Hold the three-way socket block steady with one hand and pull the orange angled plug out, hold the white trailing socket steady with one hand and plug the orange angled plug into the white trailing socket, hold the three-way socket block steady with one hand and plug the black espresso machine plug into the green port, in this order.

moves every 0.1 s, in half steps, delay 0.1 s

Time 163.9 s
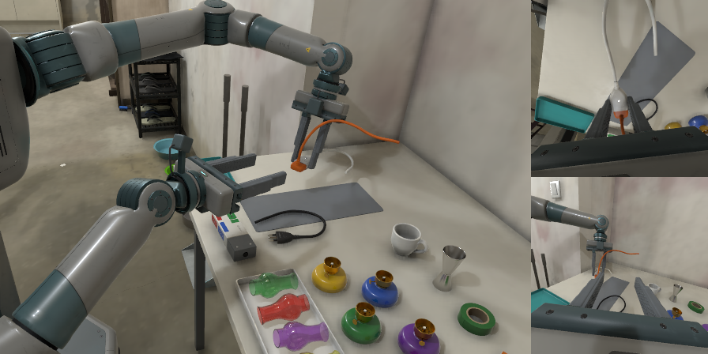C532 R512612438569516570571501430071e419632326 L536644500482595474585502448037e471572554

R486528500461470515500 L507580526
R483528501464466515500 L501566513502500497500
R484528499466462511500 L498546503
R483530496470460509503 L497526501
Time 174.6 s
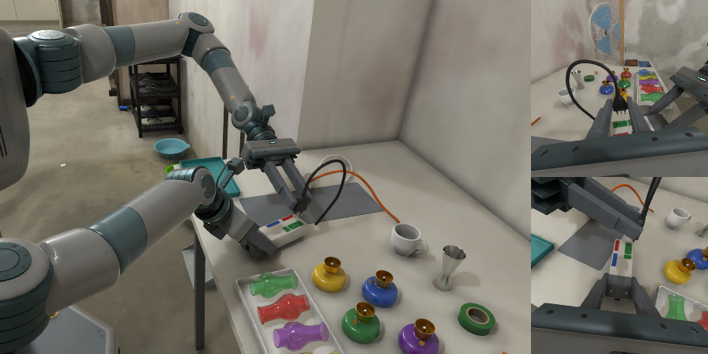C532 R513659440552574542562500422049e436600337 L532638448548532418416490447034e455584568

R503510499501514498500 L502516501502492475500
R500510500 L498528499
R498506499 L497532498
L497530498
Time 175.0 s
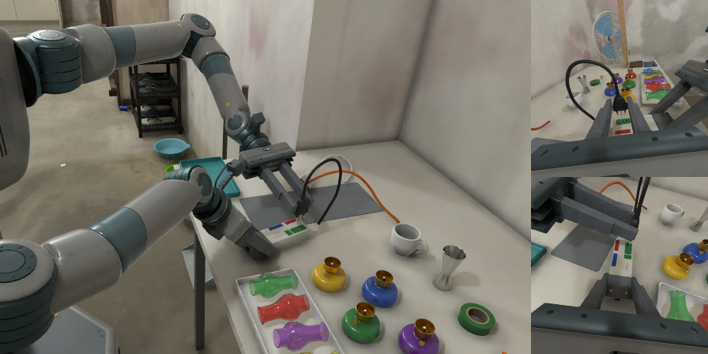C532 R514661440555574538557500418049e437601339 L533641448554527420417500444034e455585567

L497520498
hold
hold
hold
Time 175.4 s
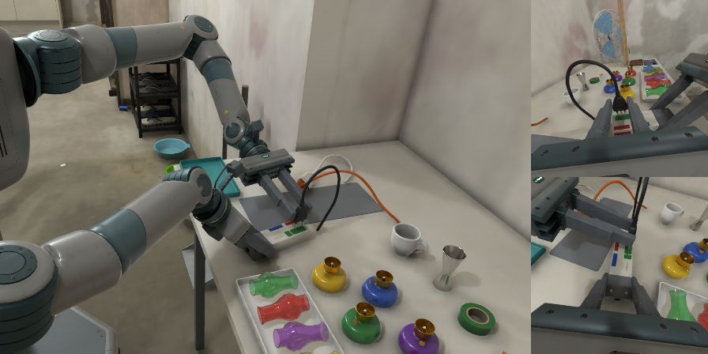C532 R514661439556574538556500417049e436602339 L532644448555526420417500444034e457586566

R497498501
hold
hold
R497498501500500500500
hold
L497494498
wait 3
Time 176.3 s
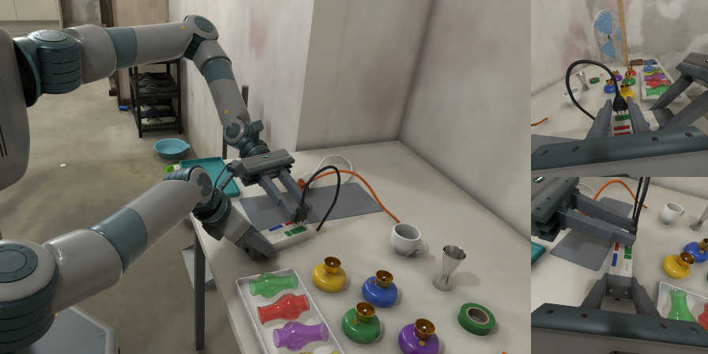C532 R514661440555574538556500417049e437602339 L532644448555526420417500444034e457586566

hold
L498498499
L498500499501500498500
L497504498
L497506498
L497508498501500498500
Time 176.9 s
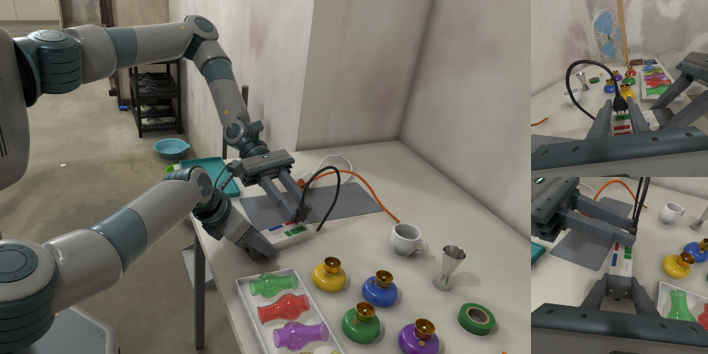C532 R514661440555574538556500417049e437602339 L532645448555526421417501444034e457586566

L497510498
L497512498
L496512499
L496510499
